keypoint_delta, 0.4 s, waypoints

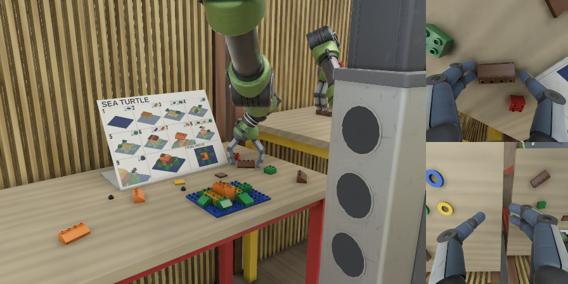R 401 217 1224, 0 100 -1, -76 0 -65, 41, tips 0 -30 145, 12 29 147, -12 29 147. L 114 418 1217, 0 100 0, -97 0 24, 76, tips 0 47 146, 12 -46 146, -12 -46 146. Base. Camera 438, 0 27 96, 100 1 0

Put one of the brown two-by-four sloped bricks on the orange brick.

R500500500504500503497500498t500500500i500500500m500500500 L500500500525500494474500507t500491500i500499500m500515500 B500500500
